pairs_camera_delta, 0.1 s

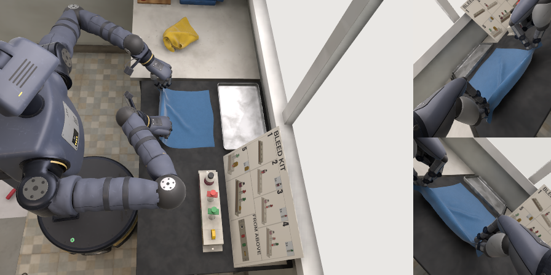R -174 -20 1229, -6 43 90, 95 -24 18, 0, tips 16 39 126, 25 50 125, 6 49 125, -10 43 56, -22 42 51. L -185 -211 1322, -6 46 89, -96 -28 8, 0, tips 17 -34 123, 22 -43 123, 7 -45 124, -10 -43 56, -22 -41 51. Base. Camera 1995, 11 -44 -89

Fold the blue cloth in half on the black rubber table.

R: position x=+3 y=-2 z=-3 thumb thumb_x=+1 thumb_y=+22 thumb_z=-9 index index_x=-4 index_y=-9 index_z=-4 middle middle_x=+0 middle_y=-9 middle_z=-5 ring ring_x=+0 ring_y=+0 ring_z=+0 little little_x=+0 little_y=+0 little_z=+1 | L: position x=+2 y=-3 z=-4 thumb thumb_x=+0 thumb_y=-15 thumb_z=-5 index index_x=-1 index_y=+4 index_z=-2 middle middle_x=-2 middle_y=+6 middle_z=-3 ring ring_x=+0 ring_y=-1 ring_z=+0 little little_x=+1 little_y=+0 little_z=+0 | base forward=+0 left=+0 turn_left=+0.0
